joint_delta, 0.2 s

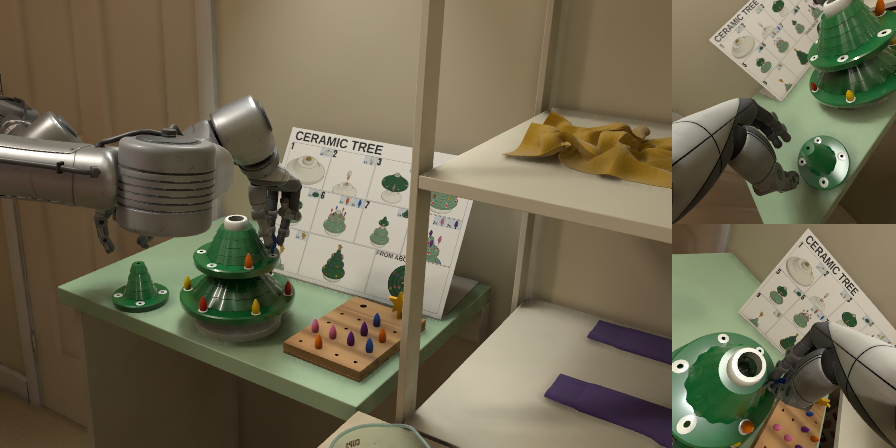R joints 70 60 -73 110 61 -58 39, 689 -186 163, -2 -10 -100, 85 52 -7, 4, tips 16 36 134, 26 55 136, 7 58 135, -11 46 62. L joints 58 39 -77 135 27 -101 99, 515 46 109, 1 0 -100, -100 0 -1, 44, tips 14 -21 134, 25 -81 135, 7 -81 135, -11 -44 71. Torso joints 825. Base. Camera 86 -1229 655, 54 76 -36, 82 -57 2

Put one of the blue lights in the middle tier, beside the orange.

R500500494499496505502496t498506498i499497498m500497499r500500500 L500500500500501500500500t500500500i500500500m500500500r500500500 B500500500
